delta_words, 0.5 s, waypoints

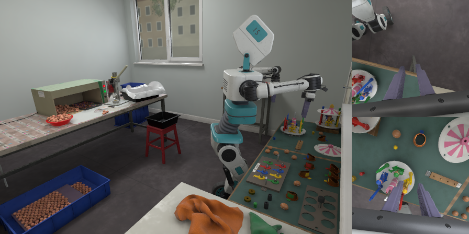R 878 519 1440, -9 100 4, -39 0 -92, 38. L 815 506 1801, -1 100 0, 23 0 97, 29. Base. Camera 1448, -1 33 95, 100 4 0

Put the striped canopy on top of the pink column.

R right 16 down 17 near 66 ccw 49 tipleft 4 B500500500
